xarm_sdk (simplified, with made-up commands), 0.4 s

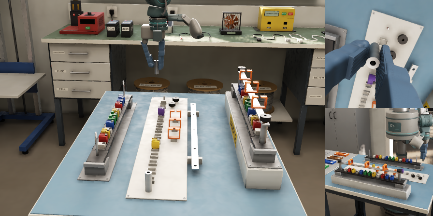R 552 466 141, 1 0 -100, 98 17 1, 15. Base. Camera 875 -800 504, -22 90 -38, 97 24 1
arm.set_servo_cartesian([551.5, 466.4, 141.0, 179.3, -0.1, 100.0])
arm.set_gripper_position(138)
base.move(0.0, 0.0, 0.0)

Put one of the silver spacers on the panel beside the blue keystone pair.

arm.set_servo_cartesian([483.6, 403.7, 160.8, 179.9, 0.2, 100.0])
arm.set_gripper_position(0)
base.move(0.0, -0.2, 0.0)
